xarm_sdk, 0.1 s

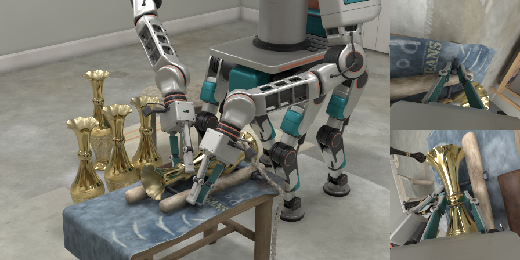R 651 210 370, 33 55 -77, -3 -81 -59, 49. L 681 298 327, 58 0 -81, 81 1 58, 21. Camera 1667 1412 1152, -61 -69 -39, -75 66 0
right.set_servo_cartesian([651.2, 210.4, 369.7, -142.5, -14.6, -13.1])
right.set_gripper_position(292)
left.set_servo_cartesian([680.5, 298.0, 327.2, 144.5, 0.1, 90.4])
left.set_gripper_position(124)

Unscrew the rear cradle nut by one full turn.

right.set_servo_cartesian([651.3, 210.4, 369.9, -142.5, -14.6, -13.0])
right.set_gripper_position(211)
left.set_servo_cartesian([683.7, 298.8, 325.1, 155.5, 0.1, 90.5])
left.set_gripper_position(58)
